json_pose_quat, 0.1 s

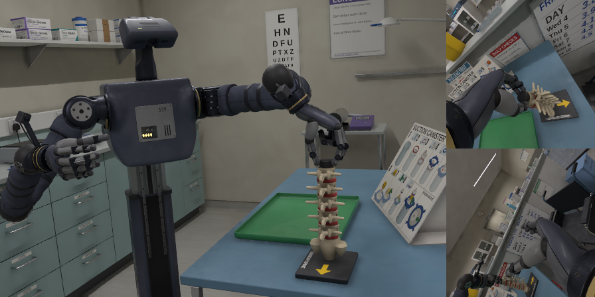R 577 -237 353, 36 92 17, 93 -35 -9, 96, tips 15 -12 123, 21 106 124, 4 106 125, -13 107 122, -28 104 102. L 672 267 263, 0 0 -100, -55 -83 0, 23, tips 15 -28 125, 24 -66 125, 6 -66 125, -10 -40 64, -21 -39 58. Camera 1570 -343 492, -92 36 -17, 38 92 -7
{"right": {"position": [0.577, -0.237, 0.353], "rotation": [0.461, -0.547, -0.337, -0.612], "gripper": 0.096, "thumb": [0.015, -0.012, 0.123], "index": [0.021, 0.106, 0.124], "middle": [0.004, 0.106, 0.125], "ring": [-0.013, 0.107, 0.122], "little": [-0.028, 0.104, 0.102]}, "left": {"position": [0.672, 0.267, 0.263], "rotation": [0.000, -0.957, 0.290, 0.000], "gripper": 0.023, "thumb": [0.015, -0.028, 0.125], "index": [0.024, -0.066, 0.125], "middle": [0.006, -0.066, 0.125], "ring": [-0.010, -0.040, 0.064], "little": [-0.021, -0.039, 0.058]}}

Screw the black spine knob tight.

{"left": {"position": [0.672, 0.268, 0.263], "rotation": [0.000, -0.896, 0.444, 0.000], "gripper": 0.008, "thumb": [0.016, -0.040, 0.121], "index": [0.023, -0.060, 0.124], "middle": [0.006, -0.059, 0.123], "ring": [-0.010, -0.040, 0.061], "little": [-0.020, -0.039, 0.056]}}
